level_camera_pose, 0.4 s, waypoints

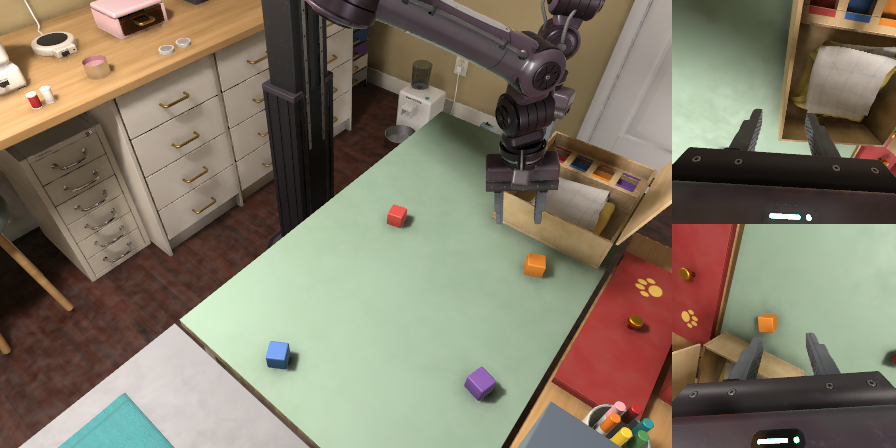R 319 604 603, 19 98 -9, -96 20 20, 52. L 400 606 831, -2 99 -12, 78 -6 -62, 52. Base. Camera 759, -1 72 70, 100 1 0
R580651401519598491404520520052 L600651458498599488578494438052 B500500500

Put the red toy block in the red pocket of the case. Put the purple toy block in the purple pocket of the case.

R574651389519598489402519504055 L583652454498599489578495438052
